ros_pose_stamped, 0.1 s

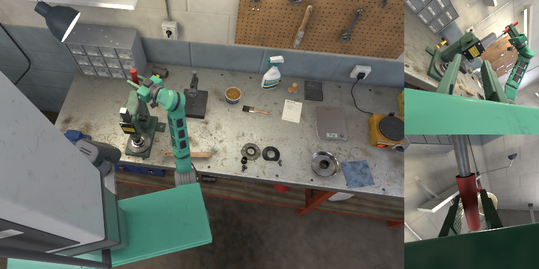R 651 -116 519, 74 66 -12, -66 75 5, 33. L 392 170 251, 83 -55 14, -48 -55 68, 40. Base. Camera -191 -256 1553, 44 -9 -90, -22 -97 -2
right_pose: {position: {x: 0.6512, y: -0.1162, z: 0.5186}, orientation: {x: -0.247, y: 0.706, z: 0.251, w: 0.614}}
right_gripper: {position: 0.0326}
left_pose: {position: {x: 0.3922, y: 0.1698, z: 0.2515}, orientation: {x: 0.653, y: 0.056, z: 0.592, w: 0.470}}
left_gripper: {position: 0.0404}
base: {forward: 0.0000, left: 0.0000, turn_left: 0.000}

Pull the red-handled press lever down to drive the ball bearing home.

right_pose: {position: {x: 0.6000, y: -0.0897, z: 0.5296}, orientation: {x: -0.325, y: 0.672, z: 0.218, w: 0.628}}
right_gripper: {position: 0.0296}
left_pose: {position: {x: 0.3912, y: 0.1546, z: 0.2600}, orientation: {x: 0.671, y: 0.024, z: 0.539, w: 0.508}}
base: {forward: 0.0002, left: -0.0001, turn_left: 0.000}
